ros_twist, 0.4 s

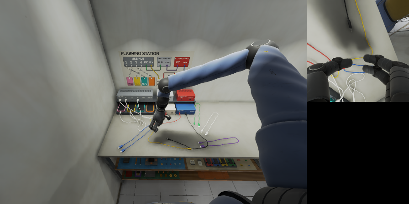R 607 -117 101, -9 13 -99, -69 71 16, 26, tips 0 -25 159, 15 23 161, -15 24 160. Base. Camera 141 -18 760, 75 -11 -65, -15 -99 0

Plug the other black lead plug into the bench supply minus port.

twist: {linear: {x: -0.132, y: -0.194, z: -0.068}, angular: {x: -0.18, y: -0.17, z: 0.56}}
gripper: {position: 0.026}
thumb: {thumb_x: 0.000, thumb_y: 0.000, thumb_z: 0.000}
index: {index_x: 0.000, index_y: 0.000, index_z: 0.000}
middle: {middle_x: 0.000, middle_y: 0.000, middle_z: 0.000}
cmd_vel: {linear: {x: 0.000, y: 0.000}, angular: {z: 0.000}}
